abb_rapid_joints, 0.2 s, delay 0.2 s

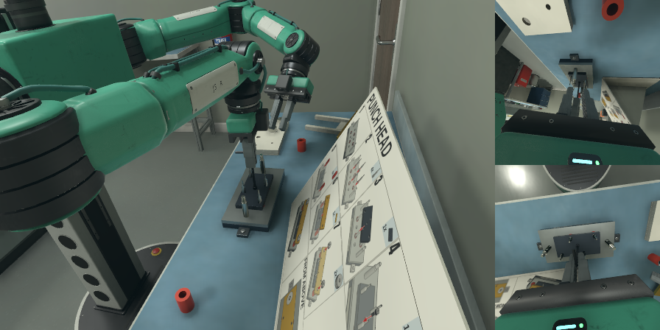R joints 95 27 -93 106 94 -88 76, 528 -53 108, -1 -1 -100, -6 100 -1, 4. L joints 95 44 -102 98 136 -59 110, 560 94 121, -23 -68 -69, 95 -31 -1, 18. Torso joints 605. Base. Camera 708 -582 454, -29 79 -54, 96 26 -13
T_ROB_R: MoveAbsJ [94.6,26.5,-93.4,105.9,93.6,-88.2,76.0], vmax, fine, tool0;
T_ROB_R: g_MoveTo 4.3;
T_ROB_L: MoveAbsJ [94.8,44.5,-102.0,98.3,135.5,-58.8,109.7], vmax, fine, tool0;
T_ROB_L: g_MoveTo 18.4;
Set_torso [604.7];
Set_base [0.0,0.0,0.0];

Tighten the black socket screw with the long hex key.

T_ROB_R: MoveAbsJ [94.3,26.7,-93.6,106.0,93.7,-87.7,100.4], vmax, fine, tool0;
T_ROB_R: g_MoveTo 0.0;
